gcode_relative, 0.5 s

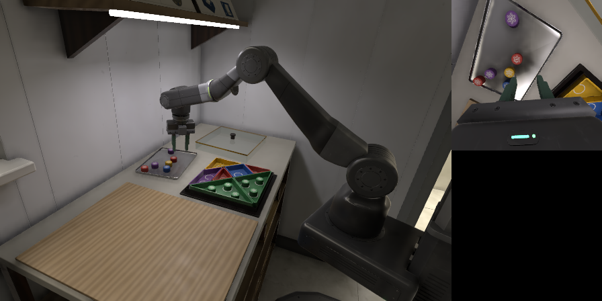R 749 142 87, 4 1 -100, -43 -90 -3, 42. Base. Camera -76 727 548, 63 -66 -42, -71 -71 6

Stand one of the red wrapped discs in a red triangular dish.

G91 G1 X40.7 Y2.4 Z-30.3 A-0.5 B2.3 C-7.2 S42.0
